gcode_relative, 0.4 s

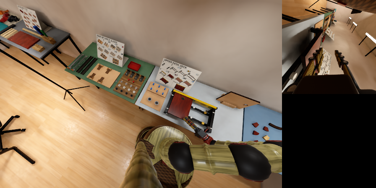R 342 -107 151, 41 91 -4, -29 17 94, 45. Base. Camera 29 211 1054, 36 18 -91, 44 -90 0

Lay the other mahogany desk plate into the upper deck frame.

G91 G1 X45.0 Y-26.8 Z9.9 A-14.1 B-15.9 C22.7 S44.5
